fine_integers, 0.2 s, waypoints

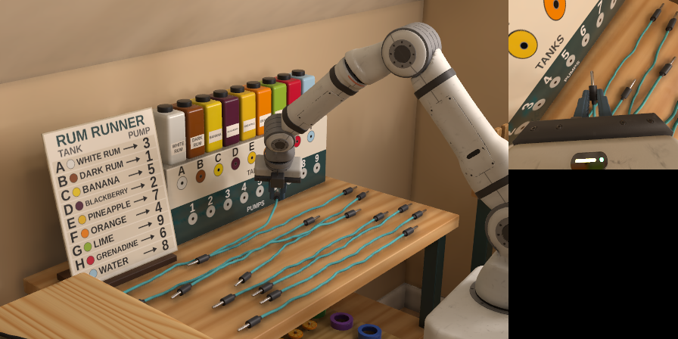R 672 -46 83, 30 -40 -87, -84 -54 -4, 14. Base. Camera -349 1429 799, 56 -76 -34, -80 -59 -1
67220,-4602,8278,24940,-13720,6967,1415,0,0,0

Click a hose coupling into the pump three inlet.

67225,-1673,8658,27416,-9679,7300,33,1,1,1
